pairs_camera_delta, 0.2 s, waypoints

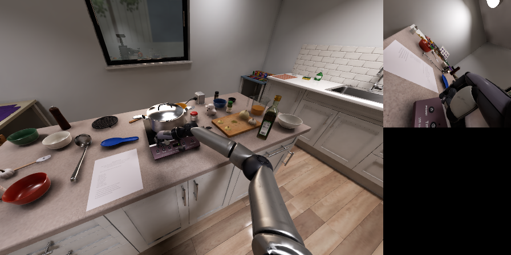R -167 95 645, -43 70 57, -89 -43 -15, 0, tips 18 37 68, 15 39 104, 5 37 62, -9 34 55. Base. Head -24 35. Camera 1467, 0 -81 -58

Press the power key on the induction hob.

position x=+11 y=-27 z=-51 rotation rx=-0.1 ry=-0.1 rz=-0.1 thumb thumb_x=+0 thumb_y=+1 thumb_z=+0 index index_x=+0 index_y=+1 index_z=+0 middle middle_x=+0 middle_y=+0 middle_z=+0 ring ring_x=+0 ring_y=+0 ring_z=+0 | base forward=+0 left=+0 turn_left=+0.0
